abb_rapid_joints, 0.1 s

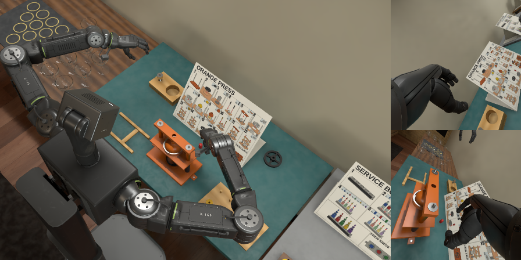R joints 84 59 -91 119 83 -45 4, 485 -118 258, -1 7 -100, 54 84 6, 30, tips 14 11 98, 12 71 100, 6 36 62, -8 34 55, -18 33 50. L joints 119 83 -117 109 112 -28 -22, 560 312 376, 35 -25 -90, -74 52 -43, 48, tips 12 -9 105, 17 -70 106, 3 -70 106, -11 -70 102, -23 -72 92. Torso joints 800. Base. Camera -141 -567 1622, 41 32 -85, 68 -73 5
T_ROB_R: MoveAbsJ [83.8,58.9,-91.5,119.1,82.9,-44.7,3.9], vmax, fine, tool0;
T_ROB_R: g_MoveTo 30.0;
T_ROB_R: Set_thumb [13.8,10.9,97.5];
T_ROB_R: Set_index [11.8,70.8,100.2];
T_ROB_R: Set_middle [5.6,36.2,62.0];
T_ROB_R: Set_ring [-8.2,33.9,55.3];
T_ROB_R: Set_little [-17.8,32.6,49.7];
T_ROB_L: MoveAbsJ [118.7,83.1,-117.2,108.8,112.4,-28.4,-22.0], vmax, fine, tool0;
T_ROB_L: g_MoveTo 48.1;
T_ROB_L: Set_thumb [12.4,-9.1,104.5];
T_ROB_L: Set_index [17.5,-69.9,105.7];
T_ROB_L: Set_middle [3.2,-69.8,105.6];
T_ROB_L: Set_ring [-10.6,-69.6,102.3];
T_ROB_L: Set_little [-23.1,-72.0,91.9];
Set_torso [800.1];
Set_base [0.0,0.0,0.0];

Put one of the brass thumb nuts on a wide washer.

T_ROB_R: g_MoveTo 58.4;
T_ROB_R: Set_thumb [13.3,-9.6,103.6];
T_ROB_R: Set_index [12.3,88.3,104.4];
T_ROB_R: Set_middle [5.7,36.3,61.6];
T_ROB_R: Set_ring [-8.2,34.1,54.7];
T_ROB_R: Set_little [-18.0,33.0,49.3];
T_ROB_L: MoveAbsJ [118.7,83.1,-117.3,108.8,112.3,-28.5,-22.0], vmax, fine, tool0;
T_ROB_L: Set_thumb [12.5,-9.3,104.6];
T_ROB_L: Set_index [17.5,-70.4,105.7];
T_ROB_L: Set_middle [3.2,-70.6,105.6];
T_ROB_L: Set_ring [-10.6,-70.4,102.3];
T_ROB_L: Set_little [-23.1,-72.0,91.6];
Set_base [0.0,0.1,0.0];
